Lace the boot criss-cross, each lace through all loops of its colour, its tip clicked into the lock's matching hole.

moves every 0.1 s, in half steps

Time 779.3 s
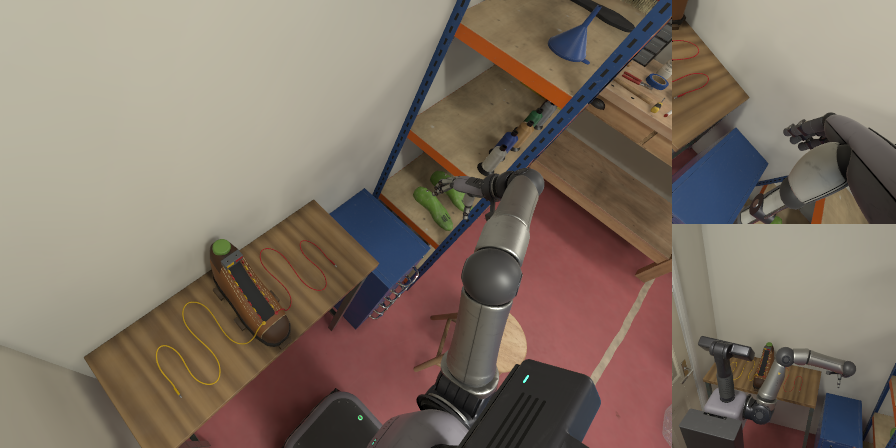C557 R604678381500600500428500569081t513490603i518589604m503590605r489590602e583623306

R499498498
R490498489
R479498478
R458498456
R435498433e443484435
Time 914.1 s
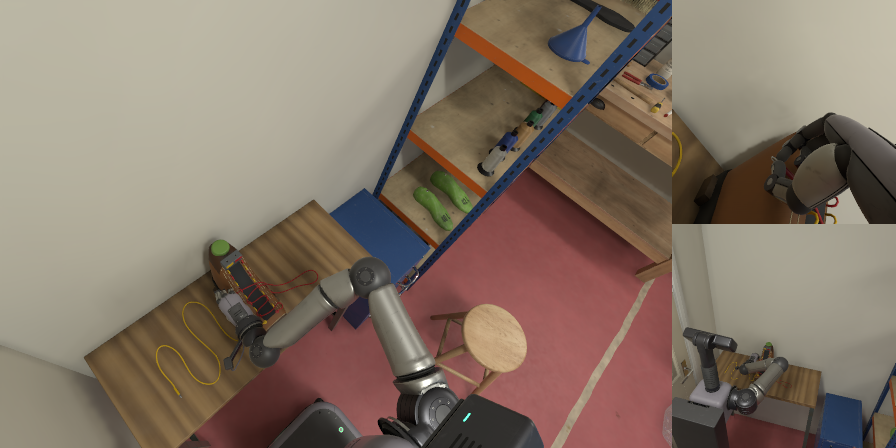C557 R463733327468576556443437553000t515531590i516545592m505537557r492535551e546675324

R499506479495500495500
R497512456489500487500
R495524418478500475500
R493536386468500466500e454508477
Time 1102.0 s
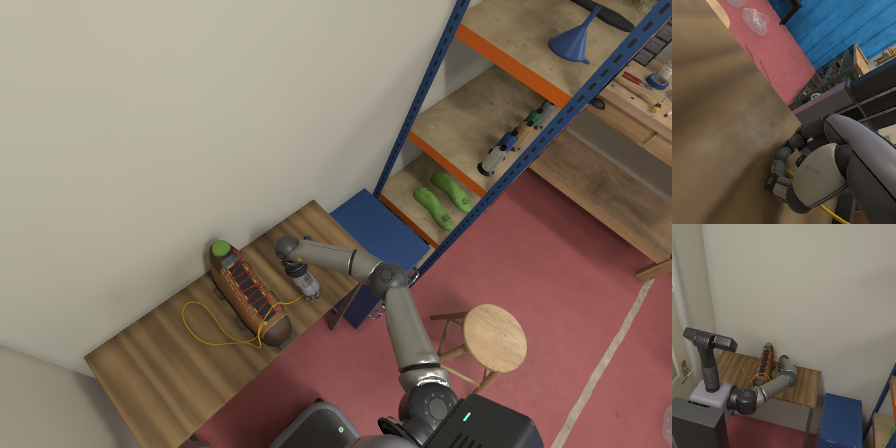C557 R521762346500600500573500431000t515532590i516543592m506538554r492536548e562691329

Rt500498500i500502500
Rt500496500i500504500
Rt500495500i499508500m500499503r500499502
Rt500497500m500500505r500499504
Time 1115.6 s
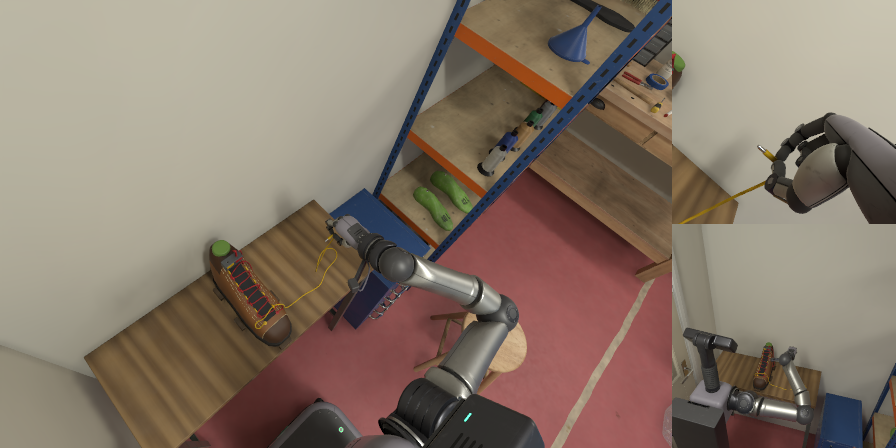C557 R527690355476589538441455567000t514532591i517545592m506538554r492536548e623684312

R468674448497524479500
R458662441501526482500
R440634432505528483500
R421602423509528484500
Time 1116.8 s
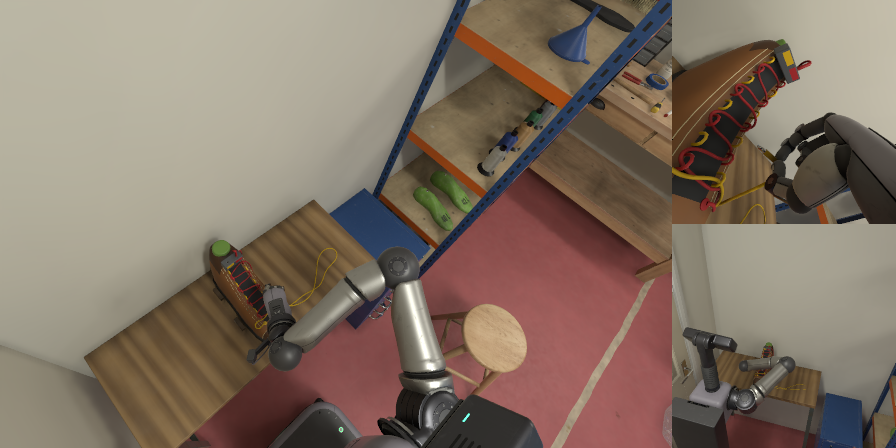C557 R496726327510586550460458581000t514532591i517545592m506538554r492536548e559665326

R476564487
R484558491
R489540495
R493522496
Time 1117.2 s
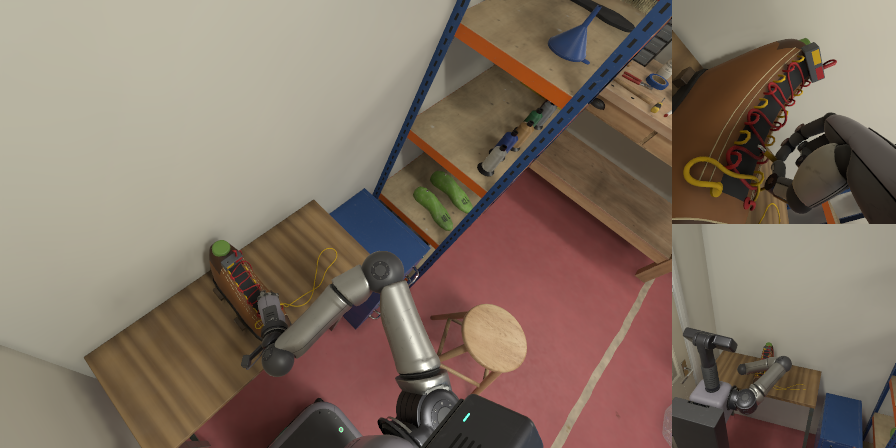C557 R493734327510586550460458581000t514532591i517545592m506538554r492536548e552669325

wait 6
R501498498
hold
hold
R497502497499498504500
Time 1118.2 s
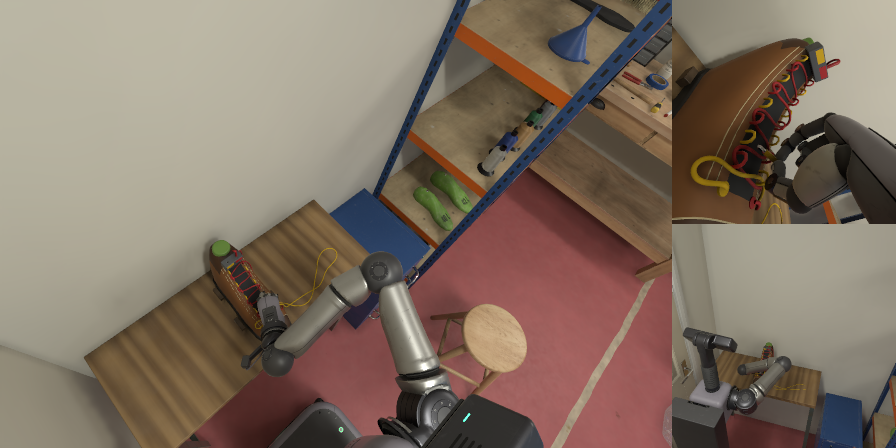C557 R493735326510586550460458581000t514532591i517545592m506538554r492536548e551670325

R491506495495494509500
R486510496492488514500
R485510496491484516500
R485510496489478518500
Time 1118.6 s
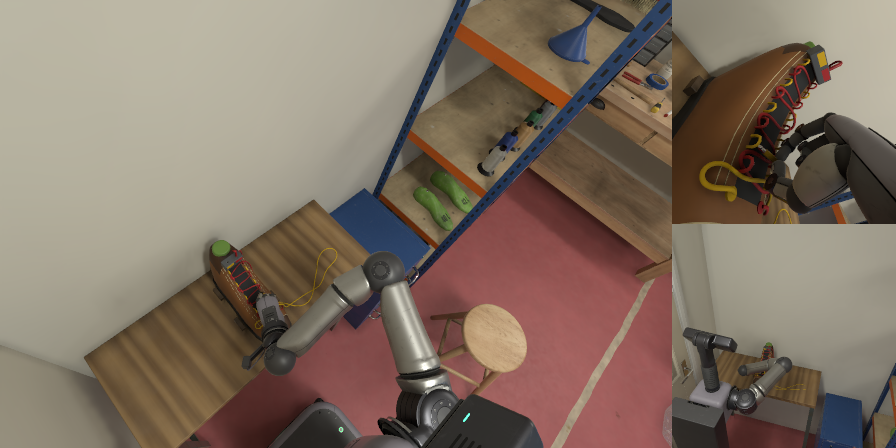C557 R491736326503588547459458581000t514532591i517545592m506538554r492536548e553670326

R485508496489472520500
R483506493489468518500
R484506491490466516500
R484506491491468512500
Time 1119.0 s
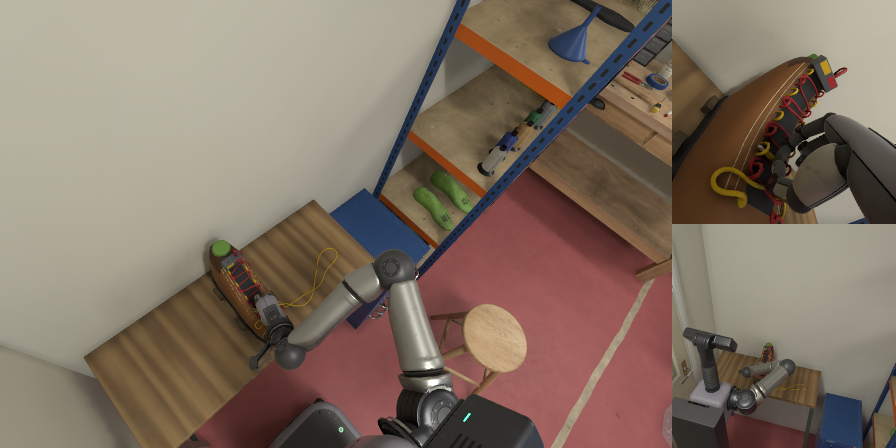C557 R489738326488590542451458576000t514532591i517545592m506538554r492536548e559670327

R484504491493472511500e535506507
R489502493494480507500e528508505
R493500494497488503500
hold
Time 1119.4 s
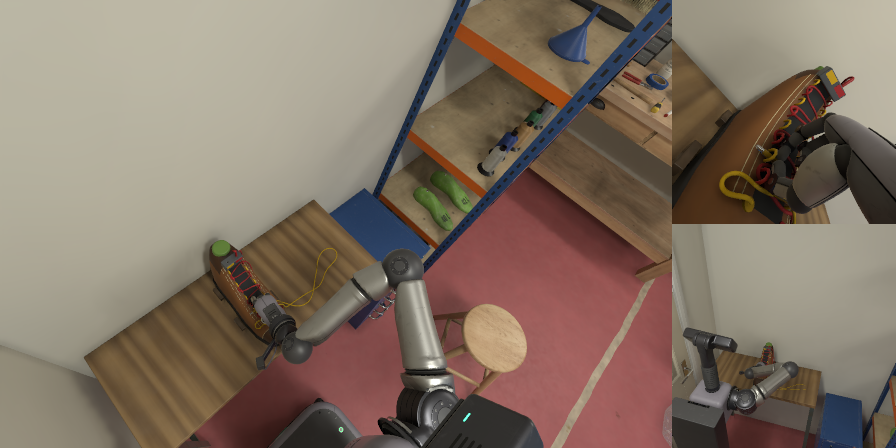C557 R486739325479591536444459571000t514532591i517545592m506538554r492536548e564671328

hold
R499500498
hold
Rt501504498i500496498
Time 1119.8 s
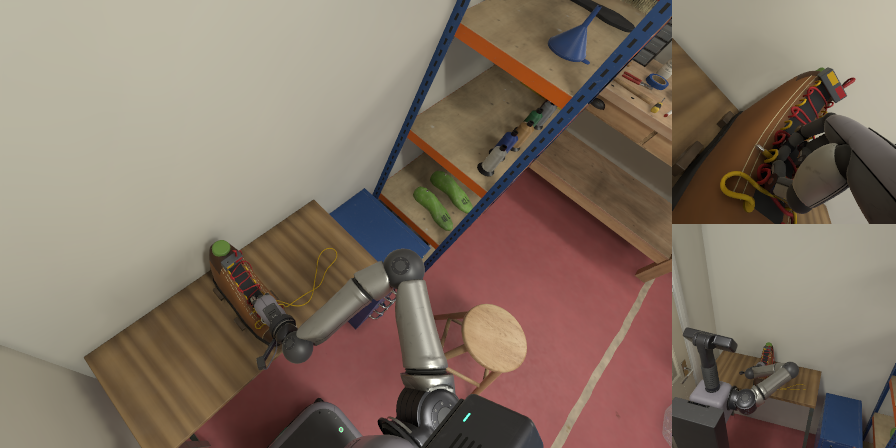C557 R486739324479591536443459571000t514532591i517545592m506538554r492536548e564671329

R501498498t500501499i500499499
R501496498t500499500i500501500
Rt500498500i500502500
R499496496t500496500i500504500
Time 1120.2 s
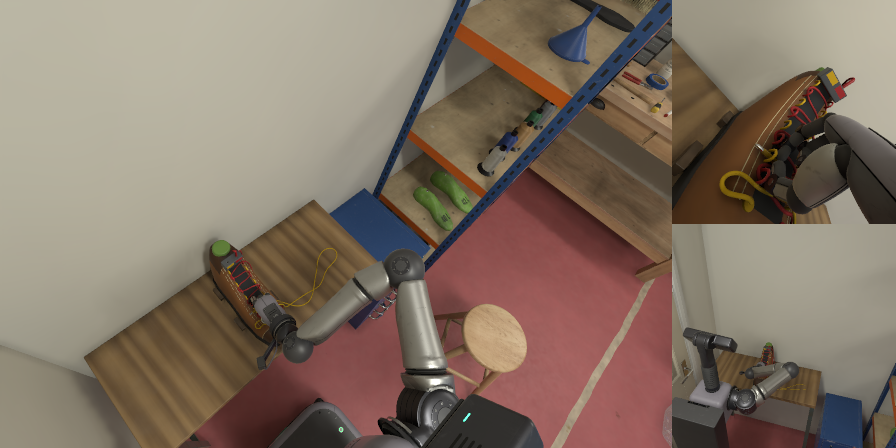C557 R486738325479591536443459571000t514531591i517546592m506538554r492536548e564671329

Rt500495500i499507500m500499503r500499503
Rt500497500m500500505r500499504
Ri499503500m500500505r500499505
R501496498m499500505r500499504
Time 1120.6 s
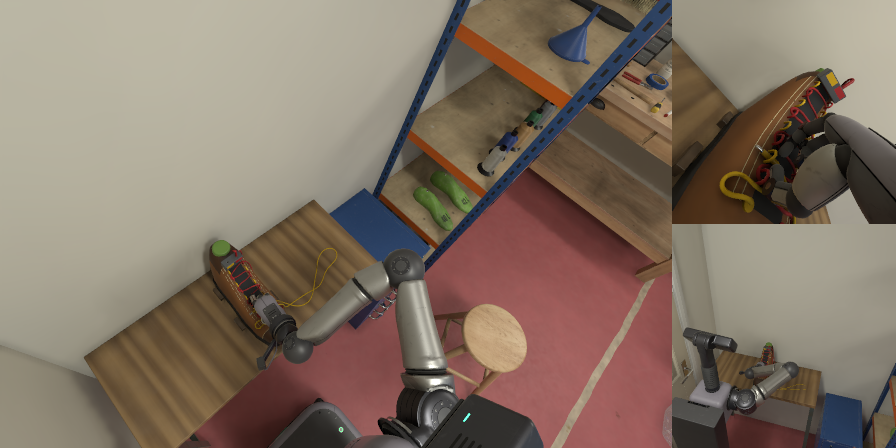C557 R486738324479591536443459571005t514527591i516552592m506537559r492534552e564671329

R501492496i499500499r500499503
R503486495r500500502
R505480491m500500501
R505478491
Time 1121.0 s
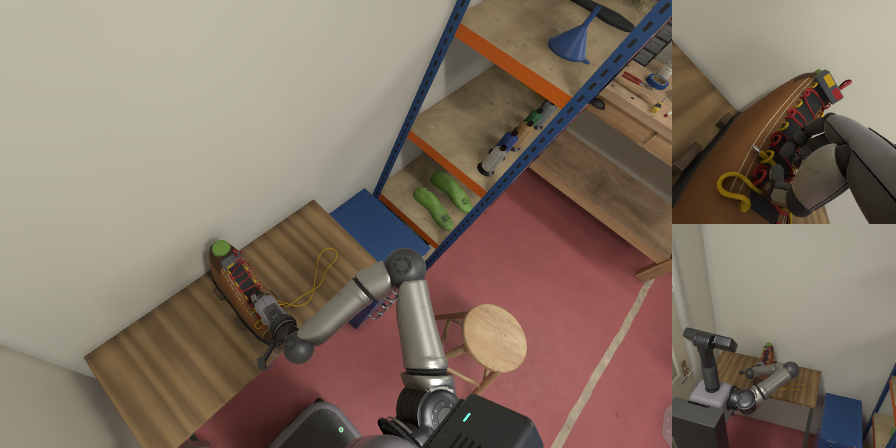C557 R487737324479591536443459571005t514527591i515552591m505537562r492534555e565670328

R504482493
hold
hold
hold
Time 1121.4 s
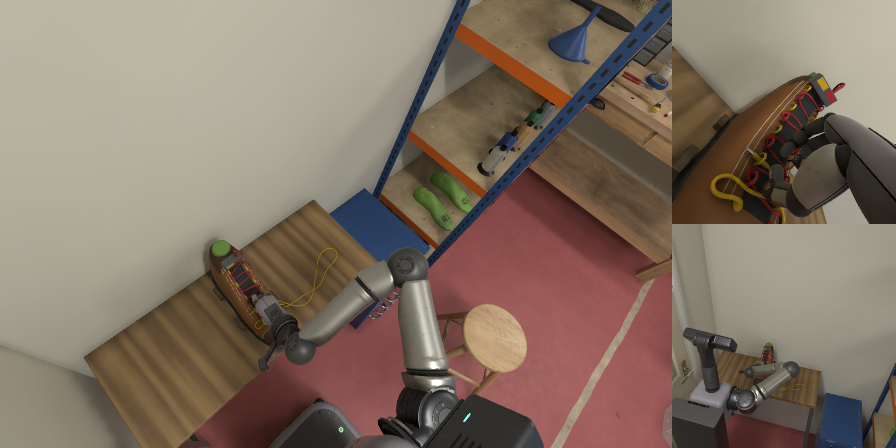C557 R487735323479591536443459571005t514527591i515552591m505537562r492534555e566669328

hold
R489500489509498488500
R480504482520496479500
R470510480527496470500
R470518482527496470500
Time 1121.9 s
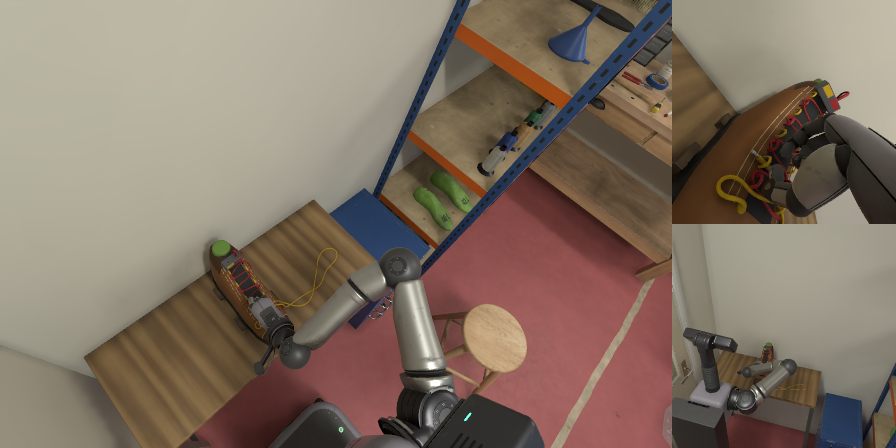C557 R485735322485590542439458567005t514527591i515552591m505537562r492534555e559668327

R477522492519498476500
R487524501512498487500
R495518505
hold
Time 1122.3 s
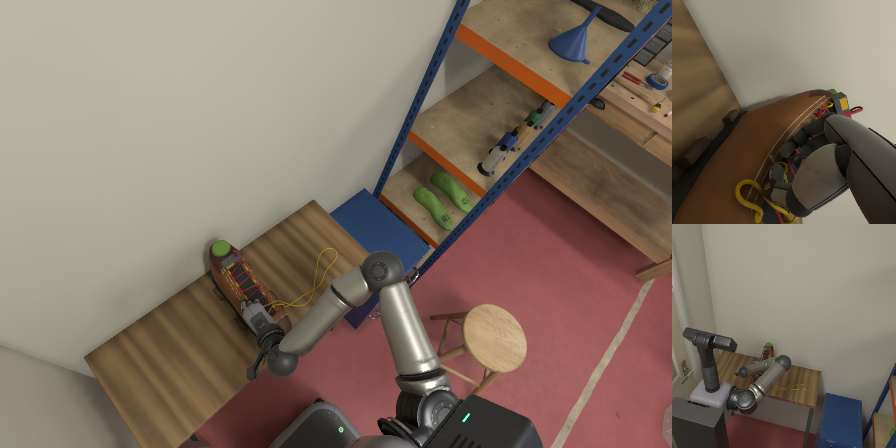C557 R483739322494587549434459563005t514527591i515552591m505537562r492534555e551668325

hold
hold
Rt500504500i500496500
Ri500495500
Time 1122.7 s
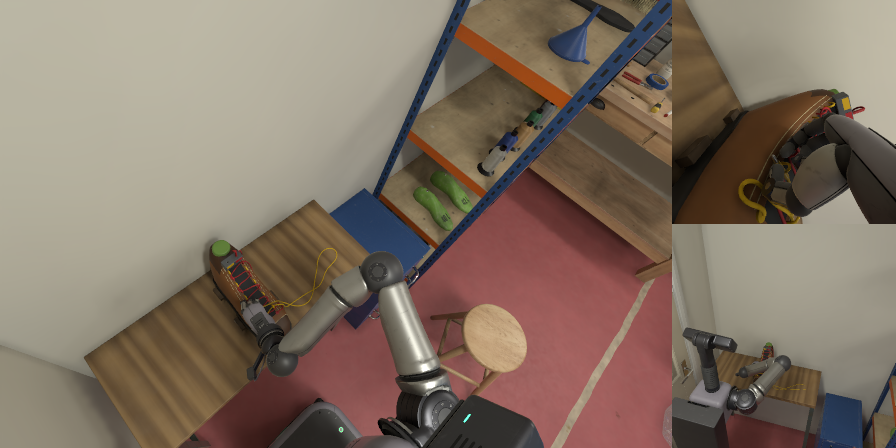C557 R483739322494587550434459563003t514528591i515551592m505537562r492534555e551668325

Rt500504500
Rt500504500i501495500
Ri501495500
Rt500503500i501495500
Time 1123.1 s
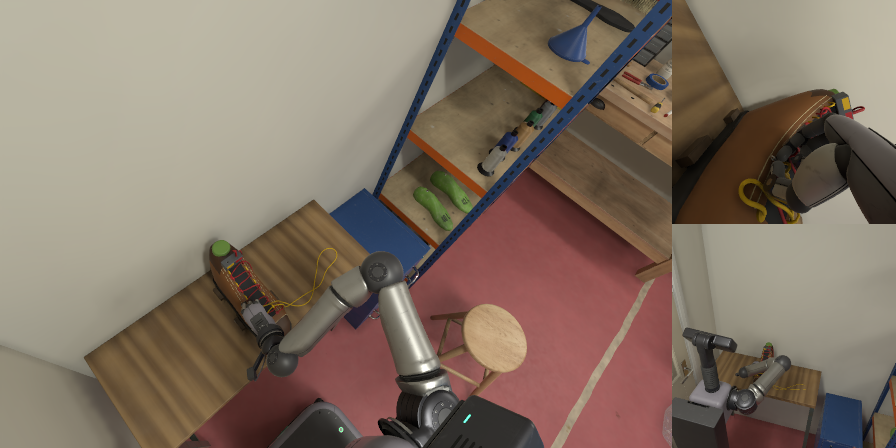C557 R483739322494587550434459563000t515531591i516545592m505537562r492534555e551669325

Rt500504500i501495499
Rt500501499i500498499
Rt500504497i500495497m500500499r500500499
Rt500505497m500500497r500500497
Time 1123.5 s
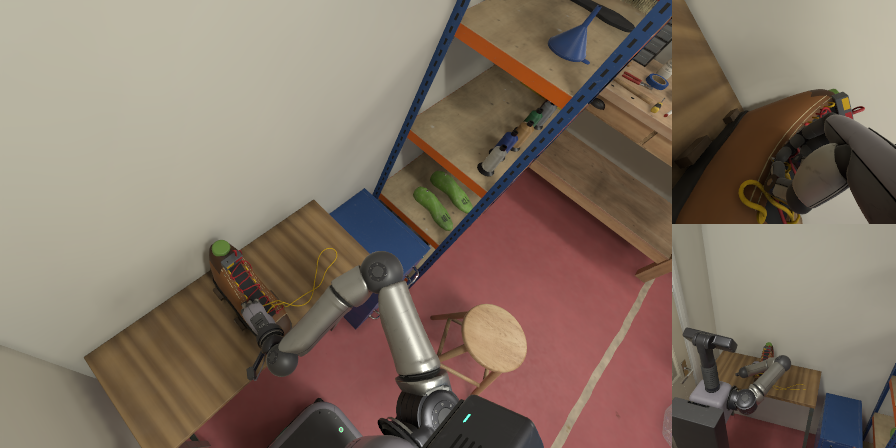C557 R483739322494587550434459563000t514531591i516544592m505537561r492534555e551668325

Rt501504498i501496497
Ri501496498m500500497
Rm500500497r500501498
Rm500500498
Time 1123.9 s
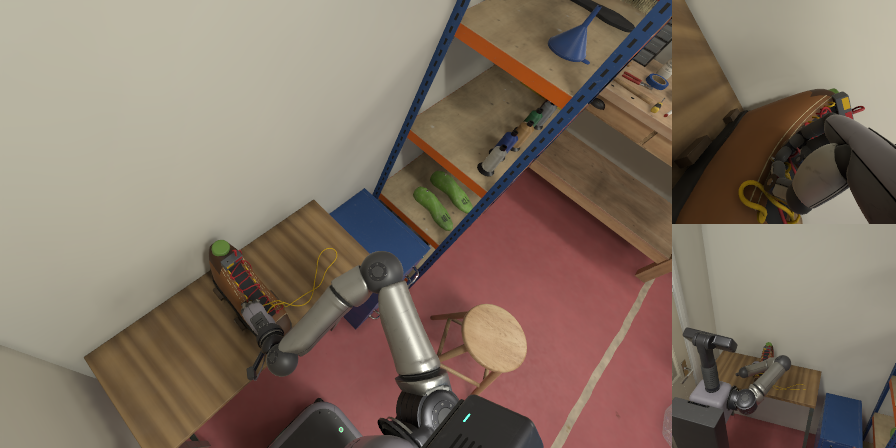C557 R483739322494587550434459563000t515531591i516545593m505537557r492535551e551668325

R499500498
R493502494495498503500
R489502489492494508500
R481504485486492513500e512514507
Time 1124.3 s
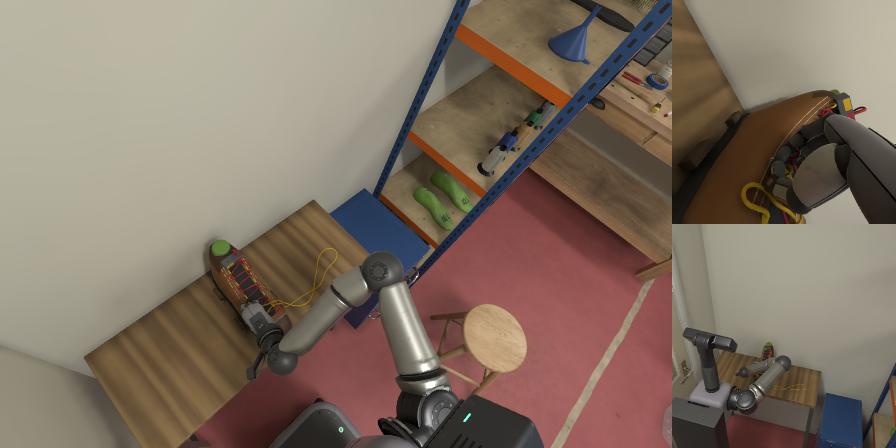C557 R482739321491588547434459563000t514531591i516545593m505537557r492535551e551669325

R477504479486492515500
R471506478489492511500
R469506475
R471506476497498503500
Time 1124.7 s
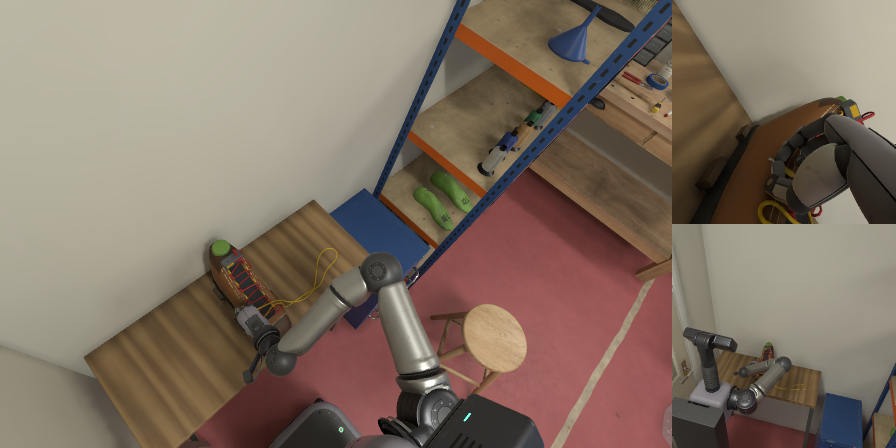C557 R478741318485589542433459563000t515531591i516544593m505537557r492535551e551671325

R475506479
R483504485
hold
hold
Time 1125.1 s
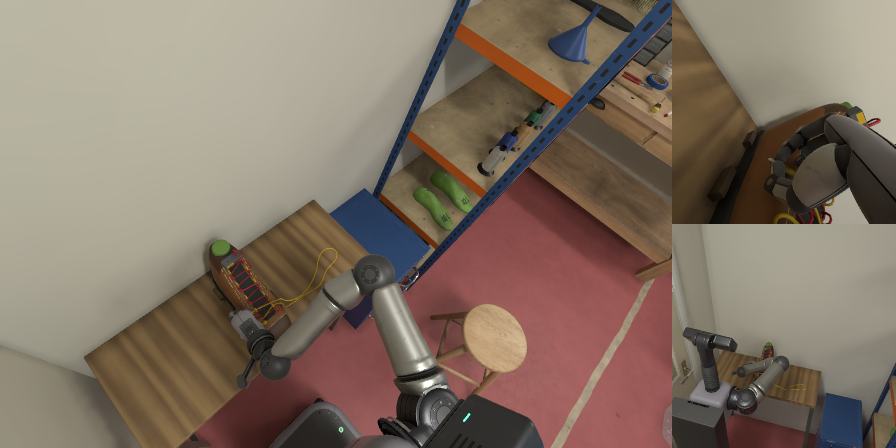C557 R475741316484590542434459563000t515531591i516544593m505537557r492535551e548672324

R499498498
hold
hold
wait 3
R492502485495498497500
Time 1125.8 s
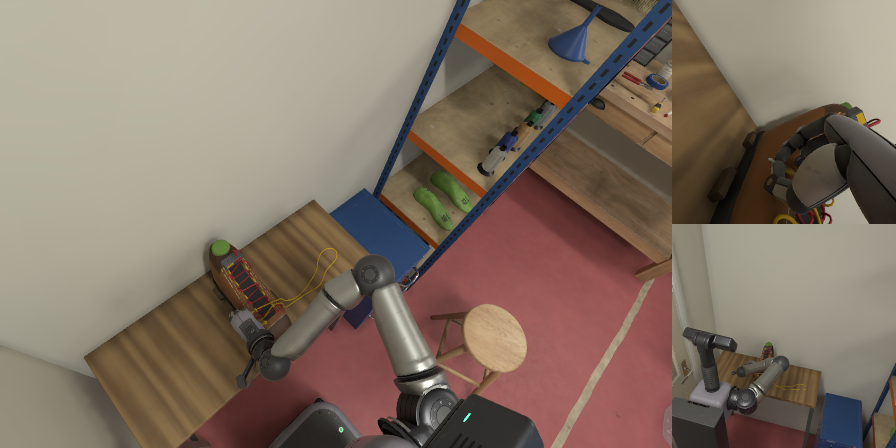C557 R475741316484590542434459563000t515531591i516544593m505537557r492535551e547672324

R481508470489498493500
R464516443481498487500
R447524420472498482500e439522471
R432530399465498476500e425528461
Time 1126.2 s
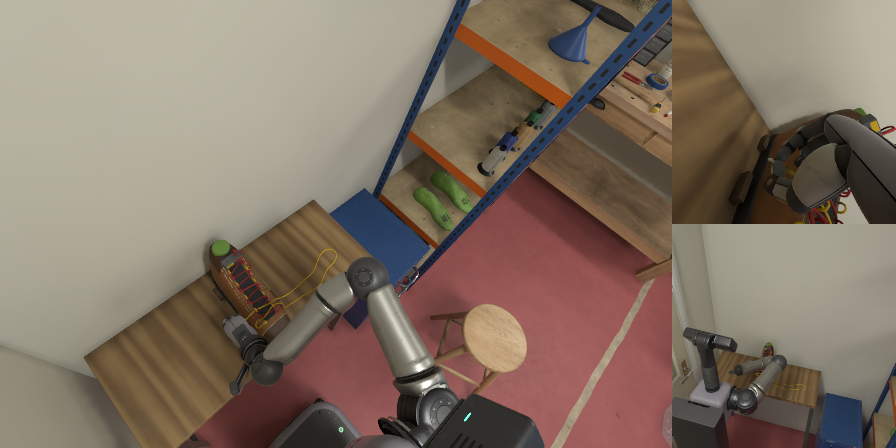C557 R471743309489593534431468565000t515531591i516544593m505537557r492535551e543673322

R426536389459498475500
R435544396457496474500
R451550414458496480500t500504498
R483550456466496489500
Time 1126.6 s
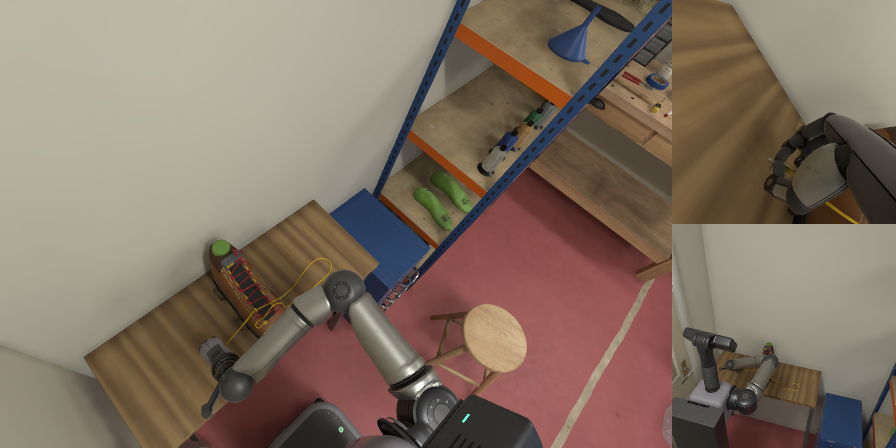C557 R461750293502599514428492569000t515531591i516544593m505537557r492535551e532678315

R513550497473498499500t500505498i500495497m500500499r500500499
R533546525482500506500i501495497m500500498r500500498
R538544535488500507500t501504498i501496497
R530540527i501497498m501500500r499500500
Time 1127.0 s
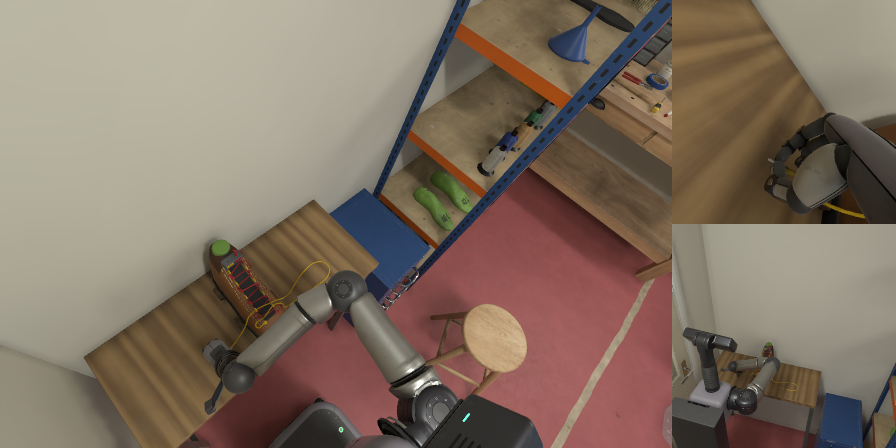C557 R464758294501600502427500569000t514531591i516544592m505537555r492535549e536682318

R519534515m500500501r500500501e523522514
hold
R502512501
hold
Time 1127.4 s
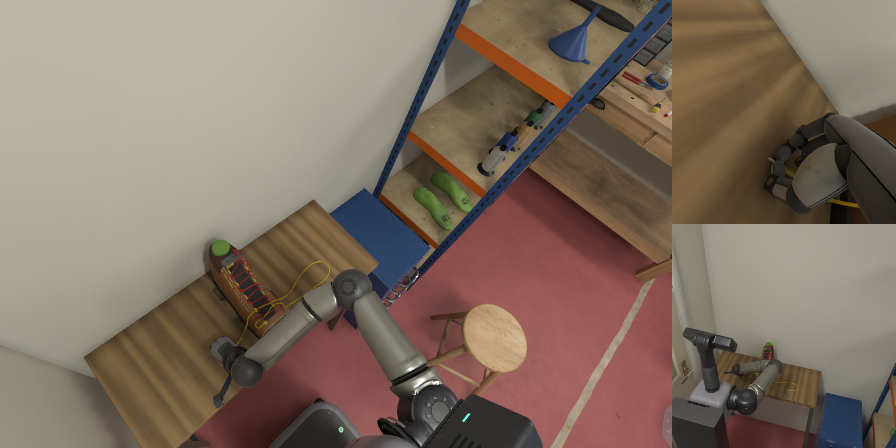C557 R466762296500600500427500568000t515531591i516544592m505537556r492535550e538685320

hold
hold
hold
Rt500503499m500500501
